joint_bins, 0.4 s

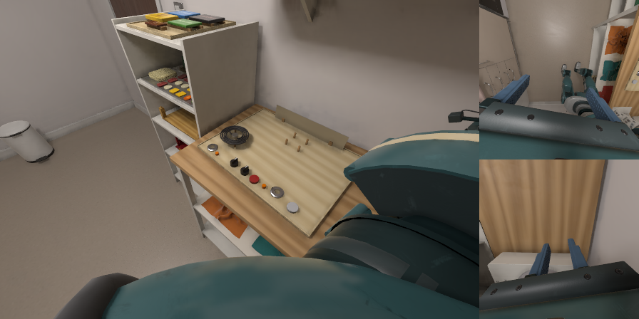R joints 79 113 -103 48 -70 76 -95, 47 -798 150, 1 1 -100, 46 -89 0, 35. L joints -4 133 35 104 139 -101 34, 330 296 492, 0 0 -100, 0 -100 0, 110. Torso joints 495. Base. Head -34 46. Camera 98 -46 565, 58 -39 -72, -56 -83 0

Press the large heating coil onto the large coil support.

129 128 127 126 129 128 126 80 130 128 128 129 129 128 129 255 128 190 145 143 128 128
